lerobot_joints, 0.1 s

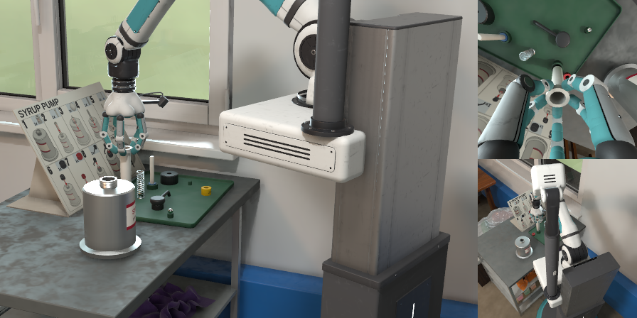R joints -1 49 88 0 43 -89, 658 12 171, 0 0 -100, 0 100 0, 32, tips 0 -24 147, 23 -7 146, 14 20 147, -14 19 147, -23 -7 146. Torso joints 822. Base. Camera -700 1194 692, 61 -74 -29, -76 -64 2
{"j1.pos": -1.1, "j2.pos": 48.8, "j3.pos": 88.2, "j4.pos": -0.1, "j5.pos": 42.8, "j6.pos": -88.8, "grip.pos": 20, "thumb_x.pos": 0.0, "thumb_y.pos": -23.6, "thumb_z.pos": 146.8, "index_x.pos": 23.1, "index_y.pos": -7.2, "index_z.pos": 146.0, "middle_x.pos": 14.3, "middle_y.pos": 19.8, "middle_z.pos": 146.7, "ring_x.pos": -14.3, "ring_y.pos": 19.4, "ring_z.pos": 146.6, "little_x.pos": -22.5, "little_y.pos": -7.1, "little_z.pos": 146.1, "t1.pos": 822.4, "forward.pos": 0.0, "left.pos": 0.0, "turn_left.pos": 0.0}

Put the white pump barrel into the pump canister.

{"j1.pos": -2.1, "j2.pos": 43.9, "j3.pos": 90.7, "j4.pos": -0.1, "j5.pos": 45.4, "j6.pos": -87.8, "grip.pos": 11, "thumb_x.pos": 0.0, "thumb_y.pos": -9.4, "thumb_z.pos": 139.1, "index_x.pos": 5.9, "index_y.pos": -2.0, "index_z.pos": 136.8, "middle_x.pos": 2.9, "middle_y.pos": 3.3, "middle_z.pos": 136.3, "ring_x.pos": -2.7, "ring_y.pos": 3.1, "ring_z.pos": 136.3, "little_x.pos": -4.5, "little_y.pos": -1.5, "little_z.pos": 136.0, "t1.pos": 822.4, "forward.pos": 0.1, "left.pos": 0.0, "turn_left.pos": 0.0}
